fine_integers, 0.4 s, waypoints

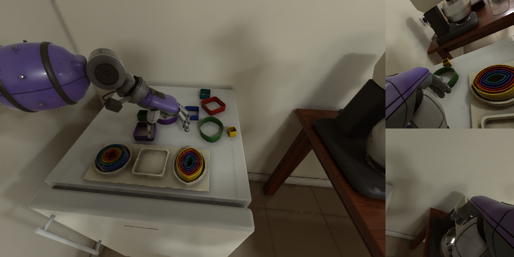R 468 -201 426, 0 0 -100, 100 0 0, 96, tips 15 -12 123, 21 106 124, 4 106 125, -13 107 122. L 446 245 63, -2 -1 -100, -70 71 1, 92, tips 15 7 124, 23 -100 125, 6 -100 125, -10 -40 66. Base. Head 26 45. Camera 178 36 401, 64 31 -70, 44 -90 0
46820,-20099,42596,22212,22201,13,9600,1494,-1203,12306,2111,10564,12424,395,10632,12533,-1255,10668,12163,44600,24498,6278,11842,-28885,33,9183,1545,698,12403,2350,-10016,12515,581,-9954,12487,-994,-4022,6555,0,0,0,4506,7814

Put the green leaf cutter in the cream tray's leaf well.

46832,-20119,42572,22220,22214,19,9600,1492,-1200,12307,2112,10562,12425,393,10631,12533,-1256,10666,12164,54044,16205,5748,11908,-29046,17,9172,1538,681,12408,2341,-10077,12513,578,-9972,12486,-1046,-4062,6505,-3,24,-3,4534,7814
